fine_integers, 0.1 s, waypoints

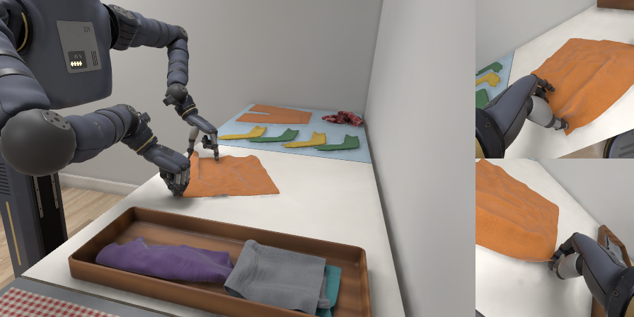R 370 -9 15, 6 7 -100, 97 24 7, 0, tips 16 42 123, 17 52 124, 7 45 63, -10 43 56, -22 42 51. L 333 258 18, 7 -24 -97, -100 -2 -6, 51, tips 15 -2 126, 15 -92 127, 6 -44 73, -10 -40 65, -21 -39 59. Base. Camera 725 -741 401, -25 91 -34, 96 28 4
36951,-925,1529,19359,24667,1404,0,1607,4176,12273,1677,5191,12381,661,4496,6257,-1000,4298,5591,-2198,4191,5092,33349,25830,1832,21280,-21098,3303,5133,1541,-160,12600,1497,-9214,12681,615,-4371,7265,-1000,-4020,6452,-2147,-3936,5853,0,0,0

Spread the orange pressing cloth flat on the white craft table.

36961,-909,1451,19359,24667,1394,0,1699,5301,11851,1865,4091,11879,658,4502,6256,-1009,4320,5570,-2162,4196,5104,32974,25886,1521,21311,-21112,3353,5469,1491,174,12470,1493,-9297,12544,635,-4374,7446,-1001,-4020,6646,-2147,-3936,5953,7,0,12
